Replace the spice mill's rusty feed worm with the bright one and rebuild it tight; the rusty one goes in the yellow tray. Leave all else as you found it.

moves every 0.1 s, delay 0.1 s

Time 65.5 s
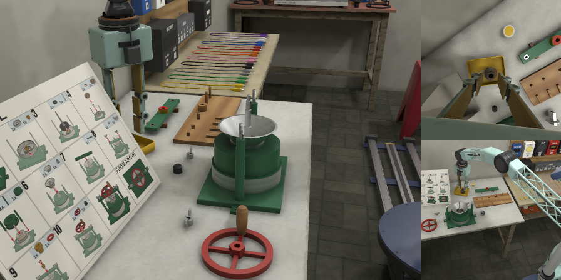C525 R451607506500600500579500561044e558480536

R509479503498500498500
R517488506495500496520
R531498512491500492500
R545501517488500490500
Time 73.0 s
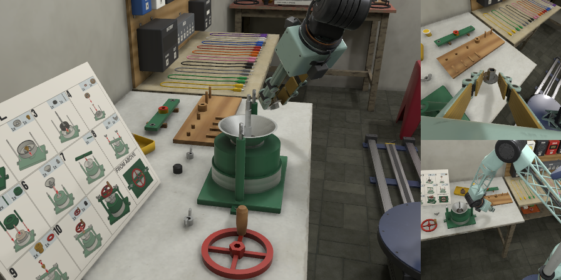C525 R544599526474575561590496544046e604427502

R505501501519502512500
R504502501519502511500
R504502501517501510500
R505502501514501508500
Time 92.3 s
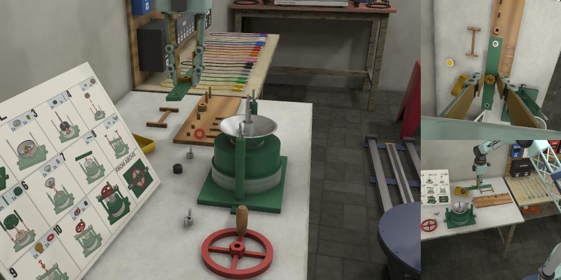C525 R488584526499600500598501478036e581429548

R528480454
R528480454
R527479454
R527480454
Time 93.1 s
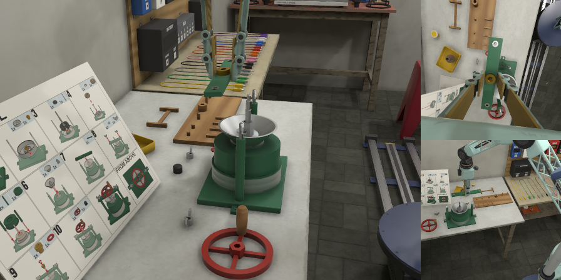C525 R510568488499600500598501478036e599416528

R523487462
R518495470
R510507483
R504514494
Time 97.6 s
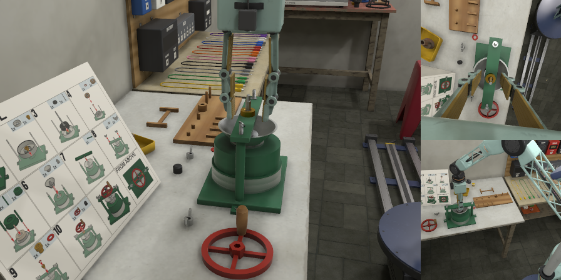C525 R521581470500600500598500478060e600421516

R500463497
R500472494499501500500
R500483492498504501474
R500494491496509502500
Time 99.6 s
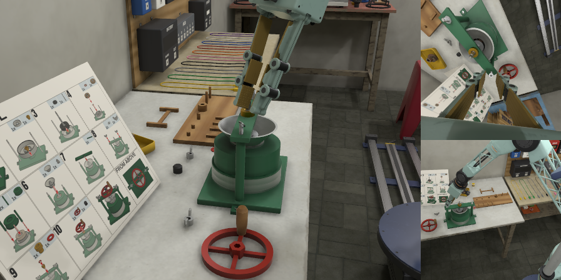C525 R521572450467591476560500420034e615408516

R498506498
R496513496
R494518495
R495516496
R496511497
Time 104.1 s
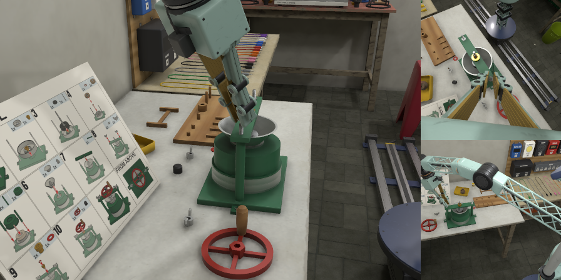C525 R515576446534589530561503421015e581480488

R500504500
R500507499
R500508499
R500506499
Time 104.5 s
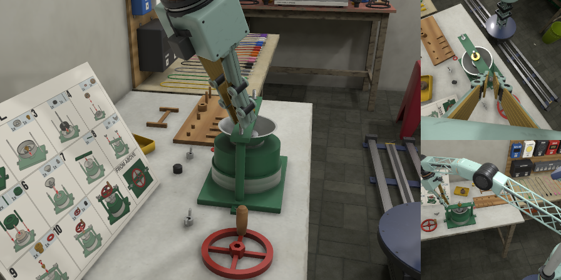C525 R515578446534589529561503421015e581481488

hold
hold
R500500500
hold
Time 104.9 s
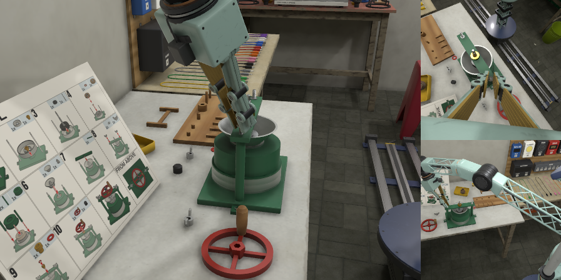C525 R515579445535589530561503421014e581482488

R500500500500500500522
hold
hold
hold
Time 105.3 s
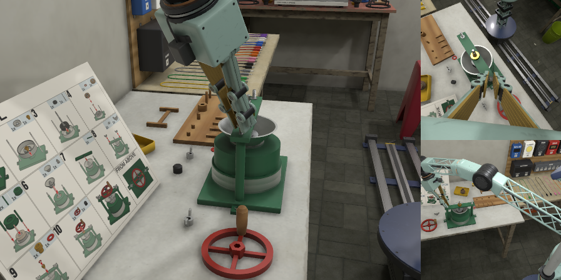C525 R515579445534589530561503421022e581482488

hold
hold
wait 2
R500491500
R500481500
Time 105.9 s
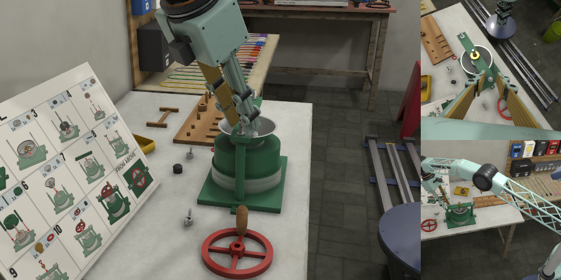C525 R515579445534589530561503421037e581482488

R499472503
R499472507499500500500
R498479514497496501500
R496489521495492503506
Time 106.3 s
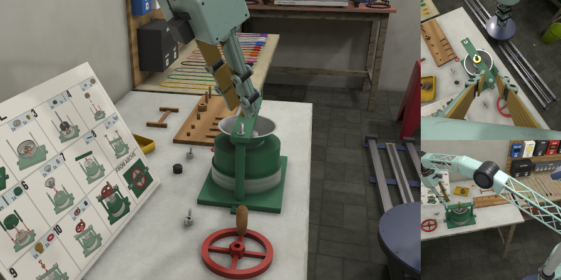C525 R515570447534589529561503421037e582476489

R495497531494489504500
R493500539492487505500
R492501545491486505500
R492500548490485506500
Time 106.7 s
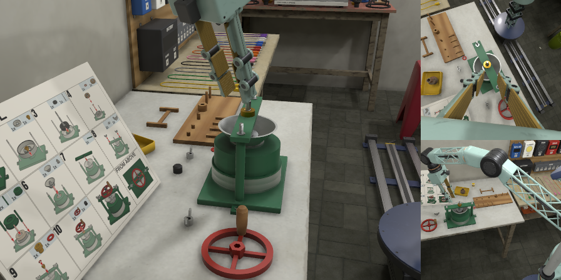C525 R513568461525594525574499432043e587449502

R491502549490485506500
R492501549490485506500
R491502549491484506500
R491502549491484506500
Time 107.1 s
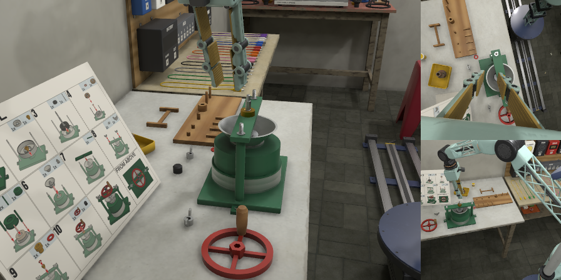C525 R509569482513598515587496451043e591429519

R492503547491485506500
R492507544491485506500
R494511534492487505500
R496513524494490504500
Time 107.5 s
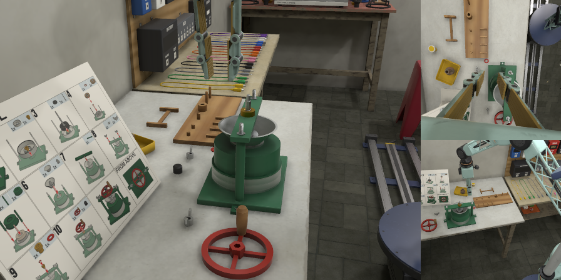C525 R507571499504600505595498469043e593420531

R497522516497495502500
R498531514
R498543510
R499547505
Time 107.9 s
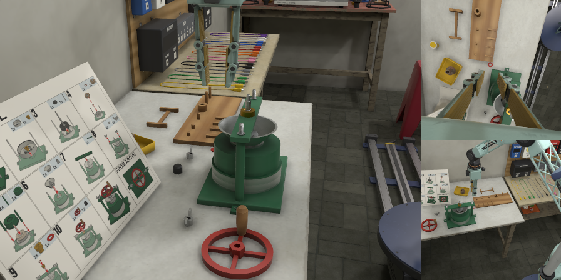C525 R505580507500600499598500478043e591420538

R499548501
R500547500
R501538500
R500526500
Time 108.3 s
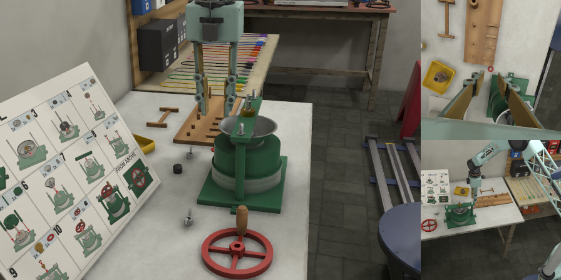C525 R505600508501600500598499478043e583431536

R500514500
R500508500
R501504500
hold
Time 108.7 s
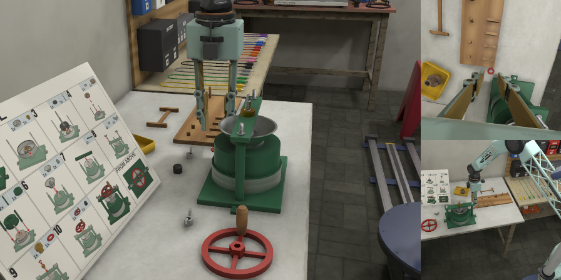C525 R505608508500600500598500478043e580436534

hold
hold
R500508499
R499517499
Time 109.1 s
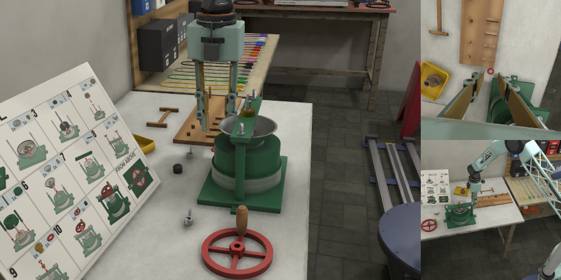C525 R505608508500600500598500478043e580436534

R499526499
R499527500
R500523500
R500517500
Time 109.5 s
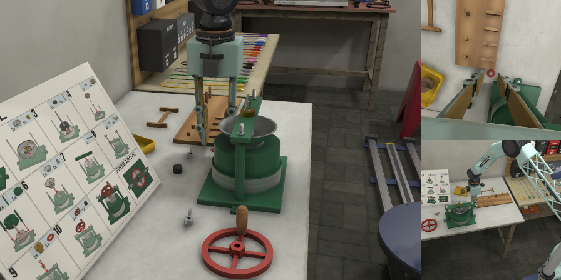C525 R505620508501600500598499478043e575444533

R500509500
R500505500
hold
hold
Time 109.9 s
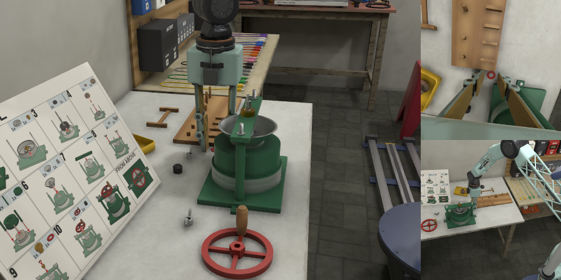C525 R505622508500600500598500478043e574445532

hold
R500501500500499500490
R500501500500499500490
R500501500500500500490
hold
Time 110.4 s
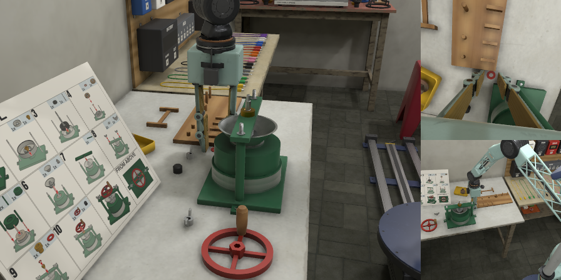C525 R505622508500600500598500479042e574445532

R500501500500500500490
hold
hold
hold
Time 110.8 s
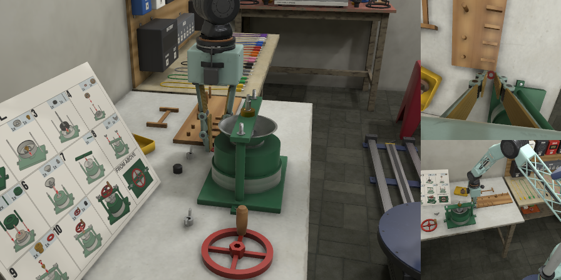C525 R505622508500600500598500479023e575445532

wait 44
R500501500
R500496500
R500489500
R500481500
R500478500
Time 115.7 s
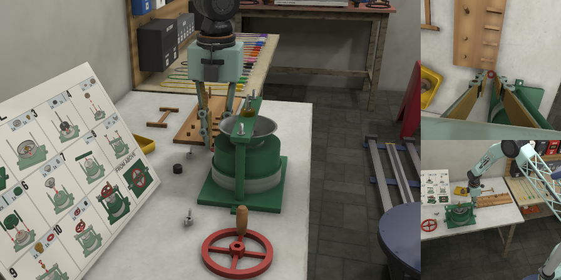C525 R505618508500600500598500479023e576442533

R500481500
R500487500
R500493500
R500495500
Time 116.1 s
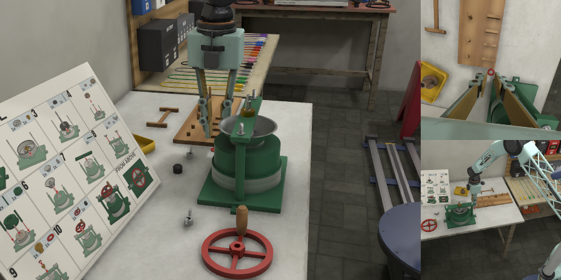C525 R505612508500600500598500479023e578439534

hold
R500499500
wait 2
R500507500500500500512
R500515500
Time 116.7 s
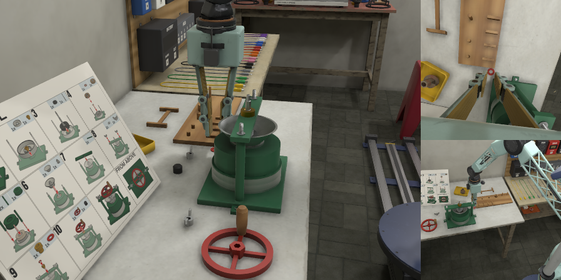C525 R505611508500600500598500479023e579438534

R500521500
R500522500
R500518500
R500514500
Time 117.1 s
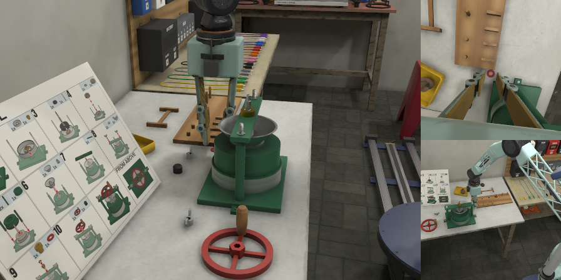C525 R505618508500600500598500479035e576443533

R500507500
R500505500
hold
R500503500500500500490
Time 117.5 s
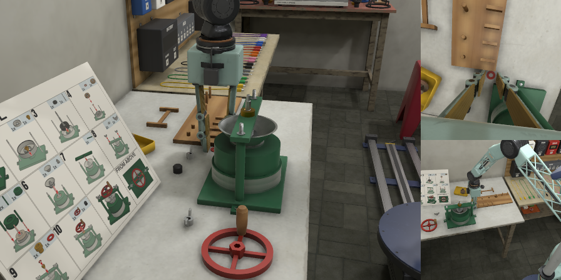C525 R505622508500600500598500479035e574445532

hold
hold
hold
hold
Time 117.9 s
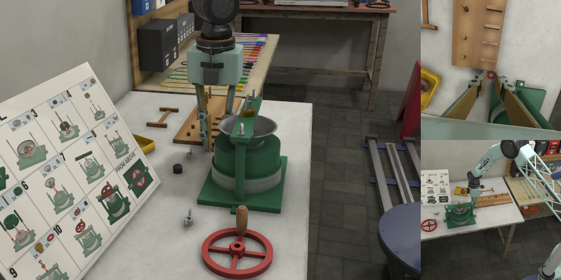C525 R505622508500600500598500479025e574445532

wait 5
R500501500
R500499500500500500510
R500498500
hold
hold
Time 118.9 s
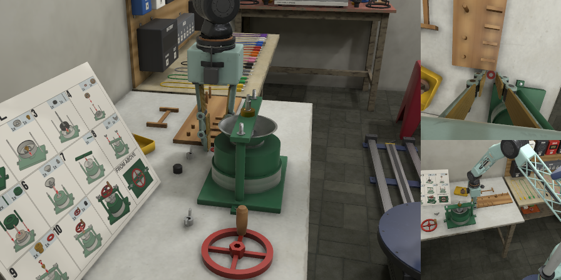C525 R505621508500600500598500479035e575445532

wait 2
R500501500
R500503500
R500505500
hold
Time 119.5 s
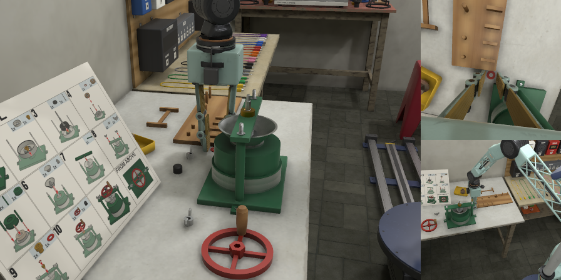C525 R505622508500600500598500479035e575445532

hold
hold
R500502500500500500490
hold
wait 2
